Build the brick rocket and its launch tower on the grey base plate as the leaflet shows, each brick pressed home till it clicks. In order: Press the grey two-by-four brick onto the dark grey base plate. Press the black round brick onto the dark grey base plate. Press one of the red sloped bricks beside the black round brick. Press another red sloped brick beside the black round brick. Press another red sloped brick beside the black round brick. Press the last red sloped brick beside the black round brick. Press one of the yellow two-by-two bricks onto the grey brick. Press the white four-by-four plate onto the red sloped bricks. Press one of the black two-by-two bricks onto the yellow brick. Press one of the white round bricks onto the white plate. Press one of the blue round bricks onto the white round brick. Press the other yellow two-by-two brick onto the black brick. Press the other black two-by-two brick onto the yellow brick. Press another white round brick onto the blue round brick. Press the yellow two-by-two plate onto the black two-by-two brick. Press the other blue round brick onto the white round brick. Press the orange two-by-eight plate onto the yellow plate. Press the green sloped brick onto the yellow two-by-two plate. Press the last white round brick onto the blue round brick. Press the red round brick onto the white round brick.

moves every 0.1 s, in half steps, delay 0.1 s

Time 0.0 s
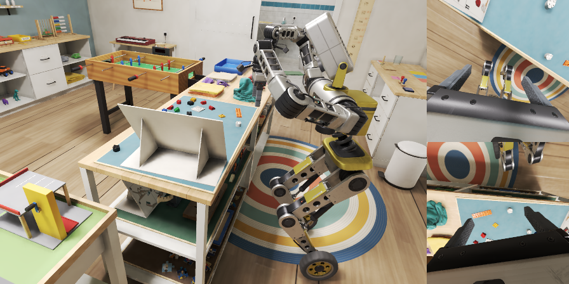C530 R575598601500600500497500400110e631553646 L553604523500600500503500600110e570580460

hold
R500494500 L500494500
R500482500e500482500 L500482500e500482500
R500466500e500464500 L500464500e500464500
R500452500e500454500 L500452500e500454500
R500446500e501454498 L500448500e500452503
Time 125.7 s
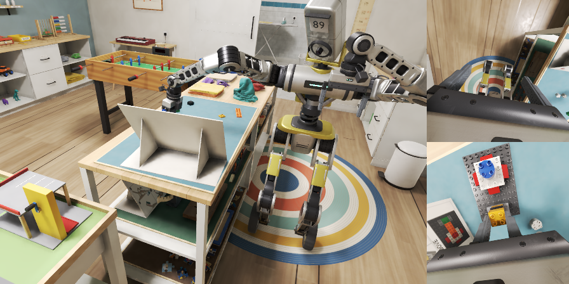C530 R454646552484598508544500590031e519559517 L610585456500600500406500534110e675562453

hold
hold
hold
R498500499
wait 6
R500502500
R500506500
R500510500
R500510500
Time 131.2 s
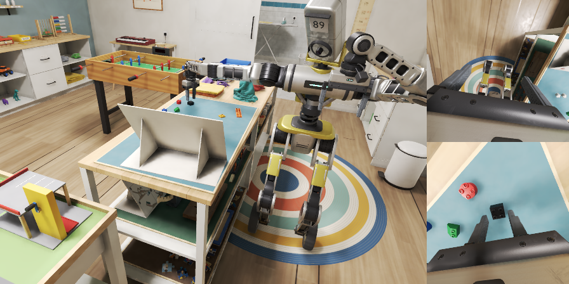C530 R472658663500600500571500571044e509593601 L610585456500600500406500534110e675562453

R500524500
R500530503
R500528503
R500522500
R498514499500500500460
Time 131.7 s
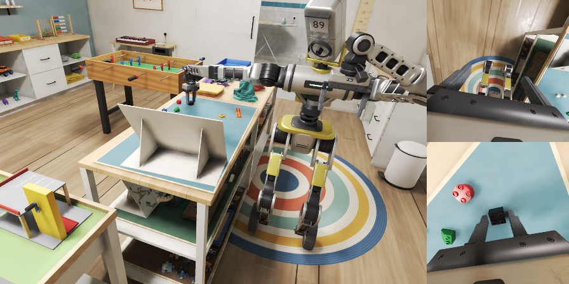C530 R473664663500600500571500571044e511596603 L610585456500600500406500534110e675562453

R498506499500500500460
R500502500500500500469
hold
R500500500
R499486494
R496470485
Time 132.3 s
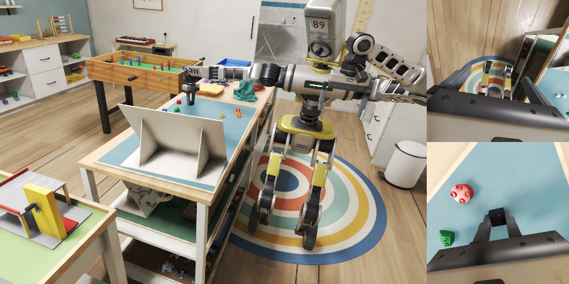C530 R472665663500600500571500571031e511596603 L610585456500600500406500534110e675562453

R491458453500498500500
R487456420501496498500
R482458394501492498500
R482464378500490497500
R481470373498488499500
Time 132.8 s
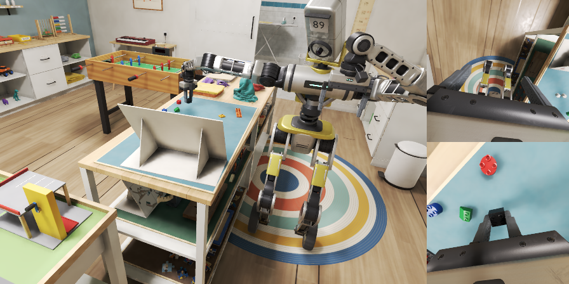C530 R469655644499600501568500574031e502579586 L610585456500600500406500534110e675562453

R480472370498488499500
R479472372498488499500
R479472372501486498500
R478472373501486498500
R479472372498486499500
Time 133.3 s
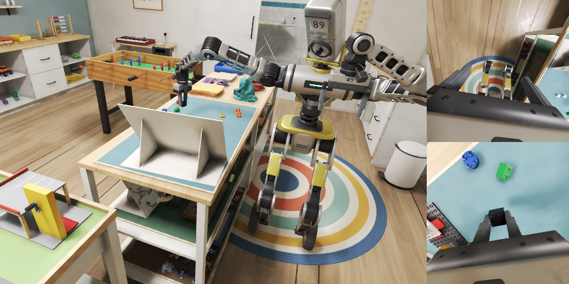C530 R464647610500600501559499581031e503558563 L610585456500600500406500534110e675562453

R479474372498486499500
R480474374500488500500
R478474373500488500500
R480476374498488499500
R481482383498490499500
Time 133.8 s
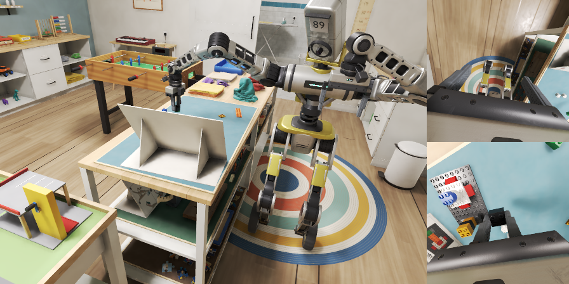C530 R458640576500600501548499587031e509551541 L610585456500600500406500534110e675562453

R483486397499494502500
R485496414499496502500
R488508433498496499500
R492518461
R498522486
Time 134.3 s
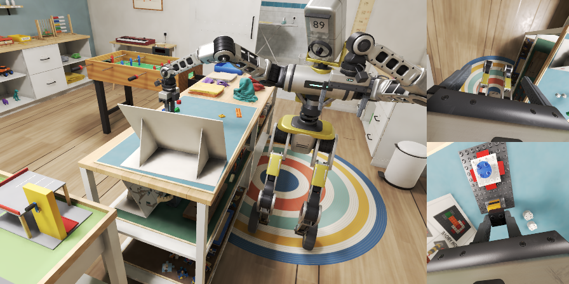C530 R454639553500600501544499590031e514552529 L610585456500600500406500534110e675562453

R500516497
hold
R500500500
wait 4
R500504500
R498508499500498503500
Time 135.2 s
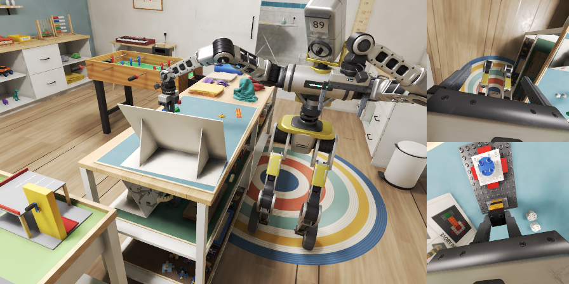C530 R454642552500600500544500590031e514554528 L610585456500600500406500534110e675562453

R500510500
R500510500
R500514500
R500520500
R499520502
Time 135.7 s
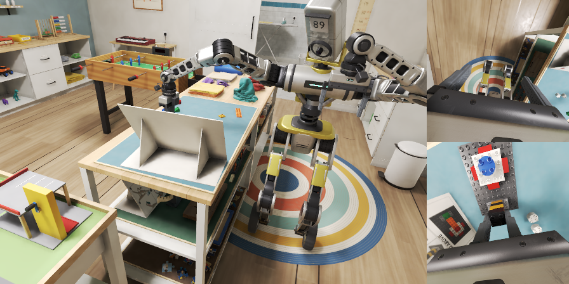C530 R454644552499600500543500590031e513555528 L611585456500600500406500534110e675562453

hold
R500508500
R500502500
R500500500
hold
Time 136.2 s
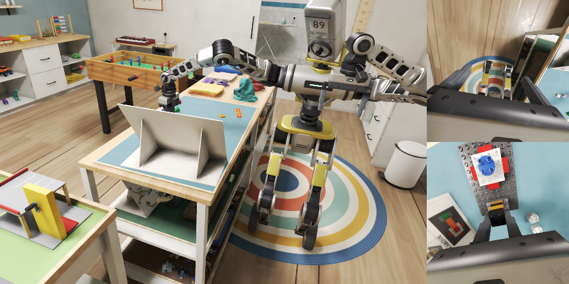C530 R454644552499600500543500590031e513555528 L610585456500600500406500534110e675562453

hold
R500500500500500500515
R500500500500500500513
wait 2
R500490500
R500474500
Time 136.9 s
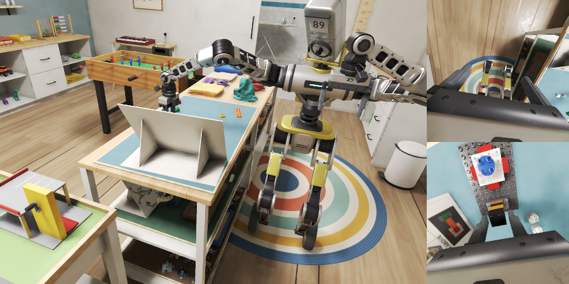C530 R454645552499600500543500590044e513555528 L610585456500600500406500534110e675562453

R508462503
R524458508
R552472517500496500500
R585496527498492499500
R607522534500490497500
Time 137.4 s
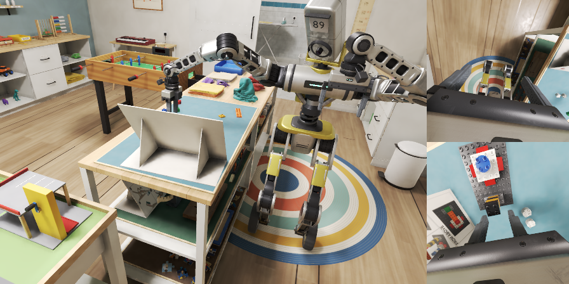C530 R460636554499600500542500591044e518548527 L610585456500600500406500534110e675562453

R615540537501486498500
R609552535501486498500
R595558530501488498500e497474540
R576560522501492498500e483484550
R554556515500494500500e474498548
